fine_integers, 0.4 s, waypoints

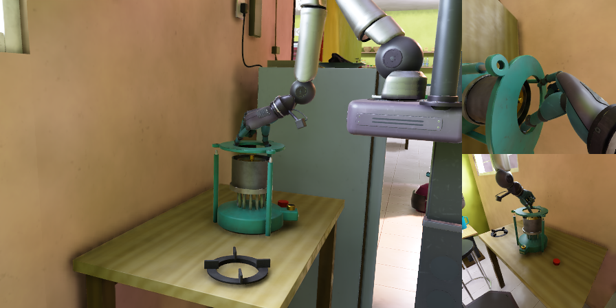R 491 1 270, 49 -36 -80, 64 77 5, 67, tips 22 -14 122, 21 92 126, 7 43 74, -10 40 66, -21 39 59. Base. Camera -120 1161 470, 50 -85 -18, -86 -51 2
49123,119,26997,8776,23517,-2271,6693,2187,-1434,12175,2123,9200,12626,654,4317,7419,-992,3999,6579,-2108,3915,5915,0,0,0

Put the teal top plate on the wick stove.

49118,-83,25050,8770,23449,-2234,9600,2114,-3575,10981,2142,11420,12002,655,4319,7429,-998,3989,6573,-2102,3970,5850,-2,-2,0
